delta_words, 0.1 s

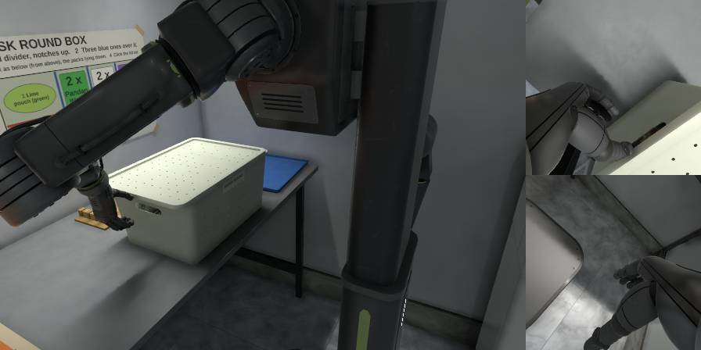R 291 745 851, 18 98 -10, -85 21 48, 81, tips 13 -10 103, 18 89 104, 3 90 105, -11 90 102, -24 88 86. L -344 415 754, 42 50 76, 23 -87 44, 39, tips 13 -14 105, 18 -65 105, 3 -66 105, -11 -66 102, -23 -67 92. Base. Camera 1317, -1 41 91, 100 3 0

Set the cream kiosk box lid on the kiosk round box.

Rt500500500i500500500m500500500r500500500l500500500 L right 10 away 19 tipaway 0 open 1t500501500i500500500r500500500l500500500 B500500500
